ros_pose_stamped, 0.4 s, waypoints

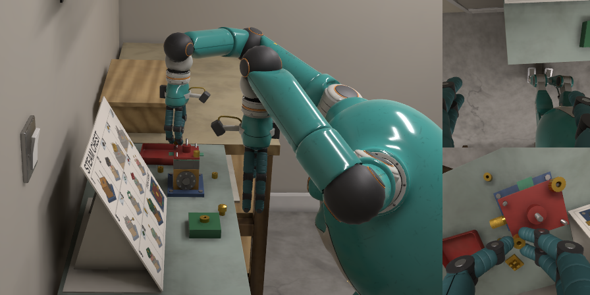R 504 -187 124, -1 0 -100, 19 98 -1, 5, tips 0 -11 145, 12 11 147, -12 12 146. L 316 309 220, 0 -1 -100, 0 -100 1, 126, tips 0 75 145, 12 -74 147, -12 -74 147. Camera 350 1574 792, 2 -93 -36, -100 -4 4
right_pose: {position: {x: 0.5040, y: -0.1869, z: 0.1241}, orientation: {x: -0.098, y: -0.995, z: 0.002, w: 0.003}}
right_gripper: {position: 0.0053}
right_thumb: {thumb_x: 0.0000, thumb_y: -0.0111, thumb_z: 0.1451}
right_index: {index_x: 0.0115, index_y: 0.0110, index_z: 0.1468}
right_middle: {middle_x: -0.0115, middle_y: 0.0117, middle_z: 0.1463}
left_pose: {position: {x: 0.3160, y: 0.3095, z: 0.2200}, orientation: {x: 1.000, y: 0.000, z: 0.001, w: 0.003}}
left_gripper: {position: 0.1261}
left_thumb: {thumb_x: 0.0000, thumb_y: 0.0751, thumb_z: 0.1454}
left_index: {index_x: 0.0115, index_y: -0.0740, index_z: 0.1466}
left_middle: {middle_x: -0.0115, middle_y: -0.0740, middle_z: 0.1466}

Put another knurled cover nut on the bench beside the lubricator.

right_pose: {position: {x: 0.5012, y: -0.1836, z: 0.1495}, orientation: {x: -0.096, y: -0.995, z: 0.002, w: 0.003}}
right_gripper: {position: 0.0000}
right_thumb: {thumb_x: 0.0000, thumb_y: -0.0031, thumb_z: 0.1421}
right_index: {index_x: 0.0115, index_y: 0.0050, index_z: 0.1435}
right_middle: {middle_x: -0.0115, middle_y: 0.0049, middle_z: 0.1436}
left_pose: {position: {x: 0.3159, y: 0.3095, z: 0.2199}, orientation: {x: 1.000, y: 0.000, z: 0.001, w: 0.003}}
